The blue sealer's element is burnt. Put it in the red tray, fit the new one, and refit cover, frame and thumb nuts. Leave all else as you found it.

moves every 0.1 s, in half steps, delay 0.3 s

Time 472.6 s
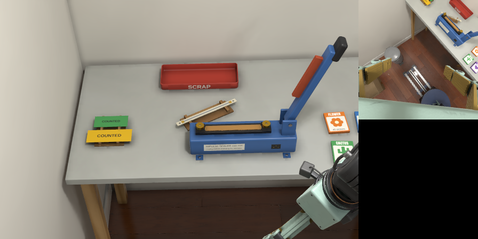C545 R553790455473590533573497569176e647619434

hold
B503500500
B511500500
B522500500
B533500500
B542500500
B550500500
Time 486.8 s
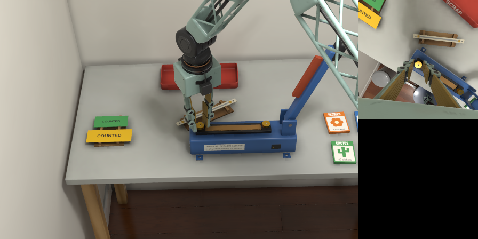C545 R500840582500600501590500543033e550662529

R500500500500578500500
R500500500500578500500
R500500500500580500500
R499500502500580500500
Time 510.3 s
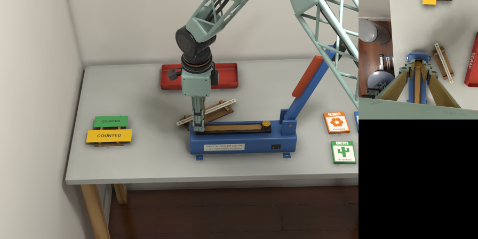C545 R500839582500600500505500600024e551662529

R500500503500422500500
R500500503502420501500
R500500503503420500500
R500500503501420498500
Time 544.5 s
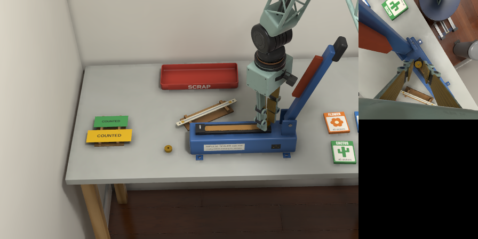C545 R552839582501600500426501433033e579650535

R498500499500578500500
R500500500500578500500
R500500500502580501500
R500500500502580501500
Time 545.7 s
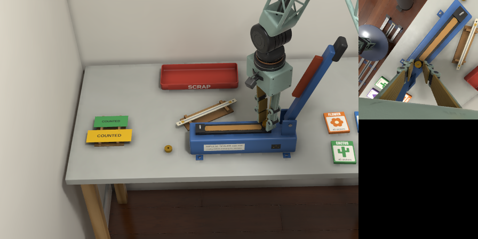C545 R552839582502600500455500590033e579650535

R500500500503578500500
R500500500501578498500
R500500500500580500500
R502500501502572501500
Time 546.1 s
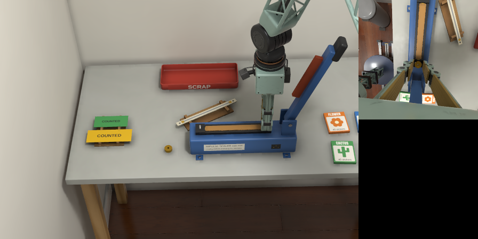C545 R552839582501600500515500599033e579650535

R500500500502542501500
hold
hold
R500500500498498499489
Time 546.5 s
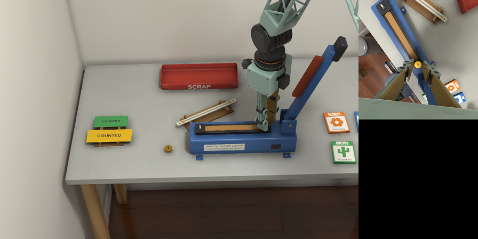C545 R553839582501600500567499574033e579650535

hold
R500500500500500500500
hold
R500498500500492500500
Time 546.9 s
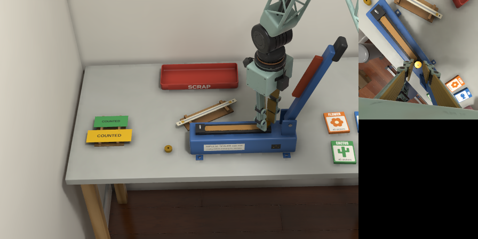C545 R553839582501600500571499570033e579650535

R500498500500462500500
R500498500500434500496
R502498501498422499500
R502498501498420499500
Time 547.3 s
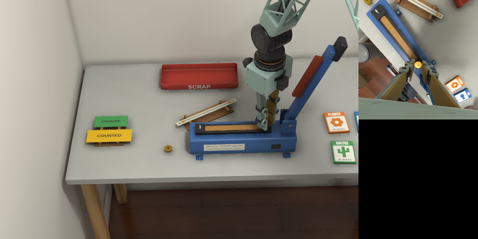C545 R552840582501600500570499572025e579650535

R502498501498420499500
R502498501499422502500
R502498501500422500500
R502498501498420499500
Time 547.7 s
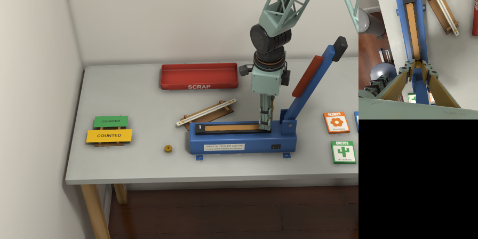C545 R552840582502600500521500598025e579650535

R502498501500420497500
R502498501498420499500
R500498503499422502500
R500498503500422500500
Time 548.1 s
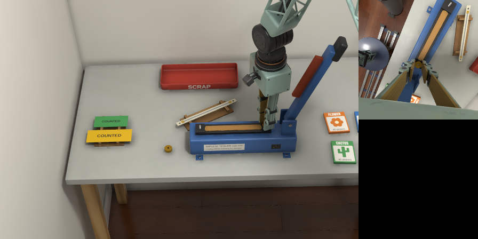C545 R552840582500600500469500595025e579650535

R500498503501420498500
R500498503501420498500
R500498503498422499500
R500498503498422499500
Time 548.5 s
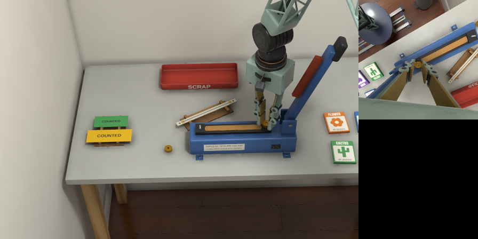C545 R552839582500600499415501553025e579650535

R500498503500420500500
R500498503500420500500
R499498502500422500500
R499500502500422500500
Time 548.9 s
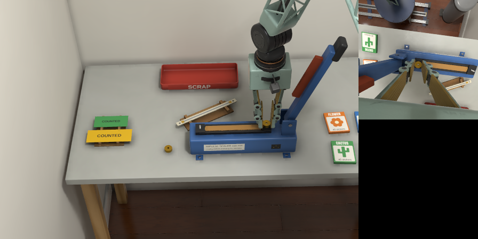C545 R552839582501600499400501495025e579650535

R499500502500420500500
R500500503500420500500
R500500503499422502500
R499498502499422502500
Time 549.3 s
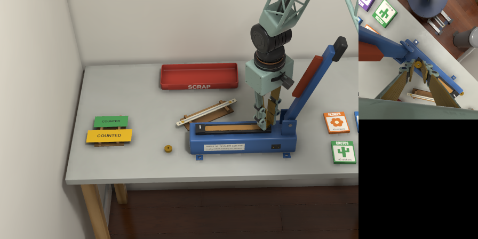C545 R552839582502600500421501438025e579650535

R499498502500420500500
R499500502500420500500
R499500502500422500500
R499500502500422500500
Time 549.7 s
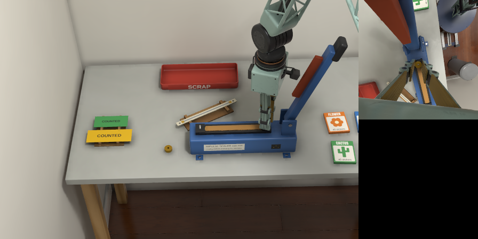C545 R553839582501600500471500404025e579650535

R499498502498420499500
R499498502497420500500
R499500502499422502500
R500500500500422500500
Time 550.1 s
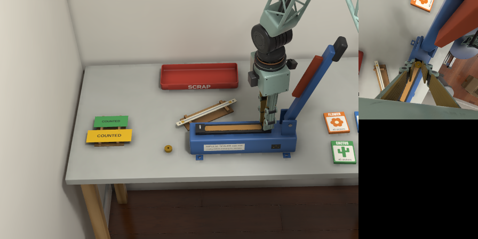C545 R552839582501600500531500405025e579650535

R500500500501420498500
R500500500499420502500
R499500502496422502500
R499500502498422499500
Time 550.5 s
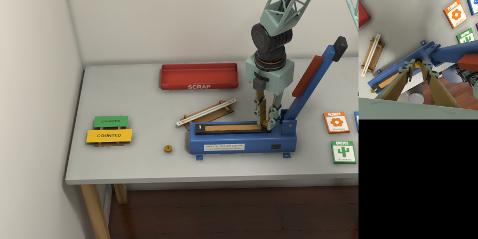C545 R552839582502600500580499441025e579650535

R499500502501420498500
R500500500502434501500
R500500500499464502500
hold
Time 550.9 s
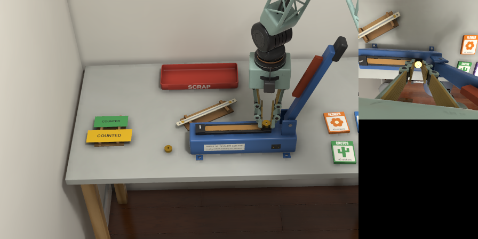C545 R552839582502600499600498497025e579650535

hold
R500500500500500500510
R500500500500500500508
hold
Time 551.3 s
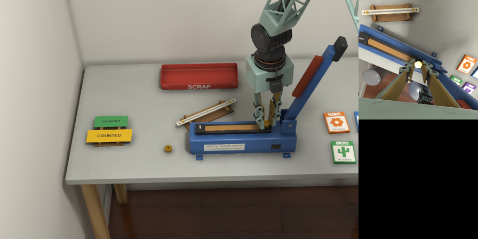C545 R552839582501600500596499529024e579650535

hold
R500500500500504500500
R500500500503528500500
R500500500503560500500
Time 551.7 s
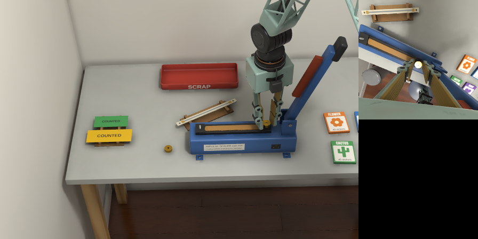C545 R552839582501600500596499529033e579650535

R500498500500576500500
R500500503500580500500
R499500502500580500500
R498500499502578501500
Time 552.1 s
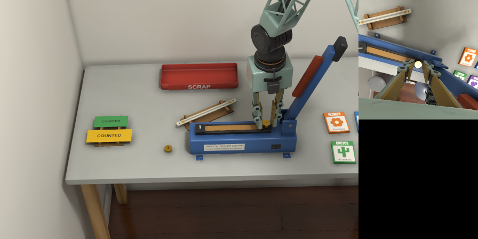C545 R552839582501600501600499506033e579650535

R501500498503578500500
R501500498501580498500
R499500502500580500500
R499500502500578500500
